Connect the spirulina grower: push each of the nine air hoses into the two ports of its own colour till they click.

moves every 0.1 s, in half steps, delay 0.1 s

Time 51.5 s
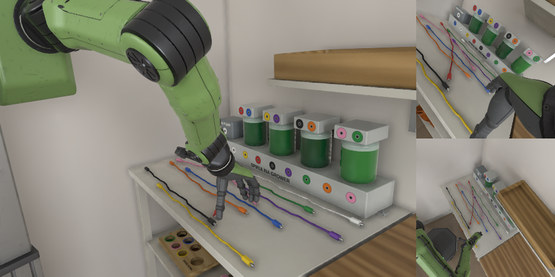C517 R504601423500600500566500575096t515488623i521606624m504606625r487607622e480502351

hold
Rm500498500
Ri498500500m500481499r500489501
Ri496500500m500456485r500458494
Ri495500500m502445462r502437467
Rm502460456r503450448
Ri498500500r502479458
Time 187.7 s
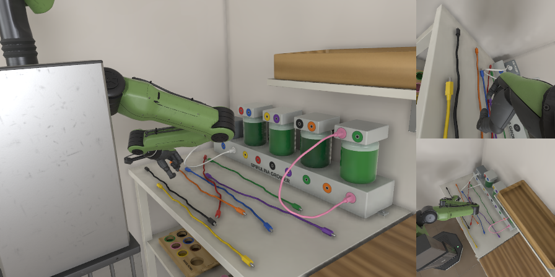C517 R460618518550586499520490597014t517526607i517567608m507544574r490541566e501561473

B428500499
B430500500
B434500500
B438500500
B442500499
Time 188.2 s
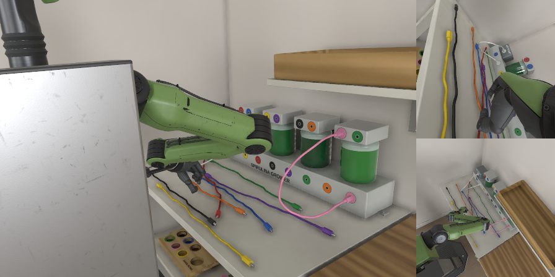C517 R481618486550587499520490597014t517526607i517567608m507544574r490541566e522561442

B447500499
B454500499
B460500500
B467500500
B475500500
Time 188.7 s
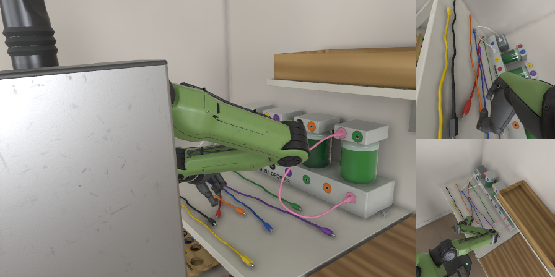C517 R497618463550587499520490597014t517526607i517567608m507544574r490541566e537561419

B483500500
B491500500
B497500495
B500500481
R500500500 B501500462
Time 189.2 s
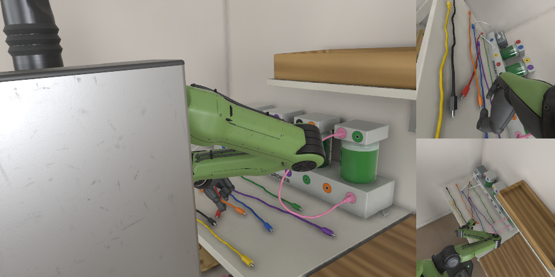C517 R501618456550586499521490597014t517526607i517567608m507544574r490541566e542561412

B500500449
B500500445
R502500498 B500500453
B500500468
R497500503
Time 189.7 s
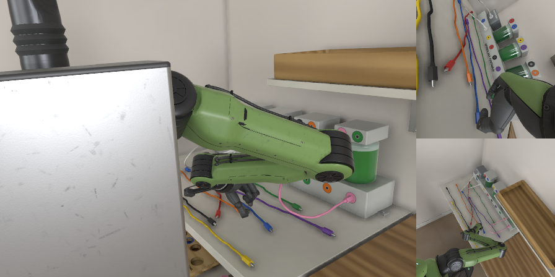C517 R519618445549587490536490593014t517526607i517567608m507544574r490541566e551561395

hold
hold
hold
hold
hold
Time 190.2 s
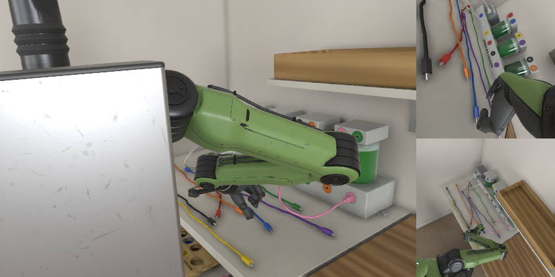C517 R521618443549586489538490592014t517526607i517567608m507544574r490541566e552561392

R515502516500504494500
R536504535500510487500
R557506551499518482500
R575506561496522478500
R586502562493528477500
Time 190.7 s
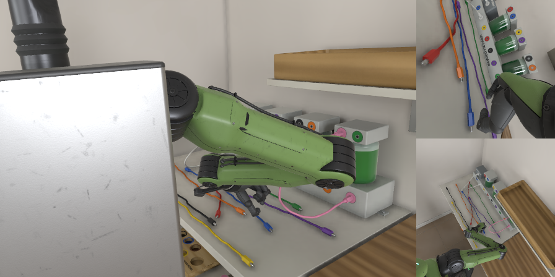C517 R528619450555582485544487589014t517526607i517567608m507544574r490541566e550564394

R591498558491530478500
R590494554488534481500
R587492547485534486500
R574490536485530492500
R556490525488524495500
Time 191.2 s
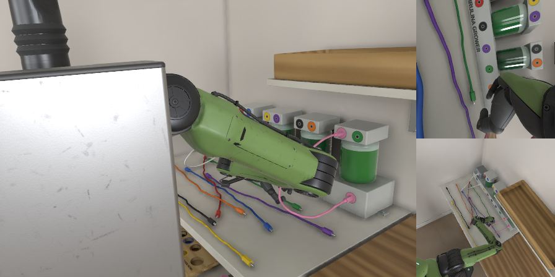C517 R551618464560569460565486574014t517526607i517567608m507544574r490541566e544572402

R531492512493514498500
hold
hold
hold
R499522504500508506500
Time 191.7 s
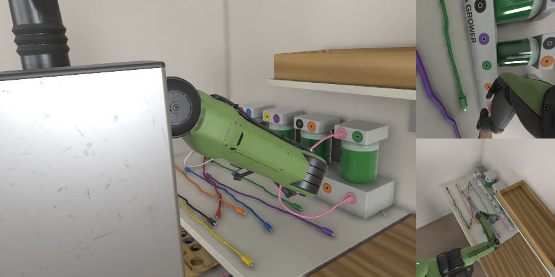C517 R558617467556565449574490567014t517526607i517567608m507544574r490541566e541574407

R498546507498516513500
R496560507496514516500
R495558506498508513500
R494540502500504508500
R496520499501502504500t500504500i500495500
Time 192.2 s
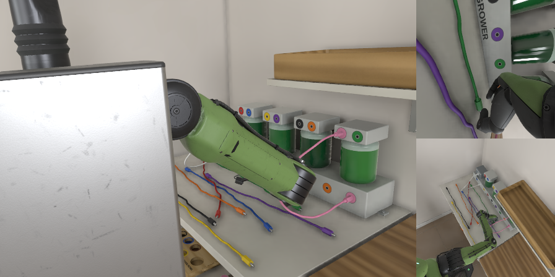C517 R557628468544569443580499560014t517526607i517567608m507544574r490541566e535581409

R498508501t500505500i501495500
R500504500i501495500
R500502500t500503500i501495500
Ri500495500
Rt500502500i500495500
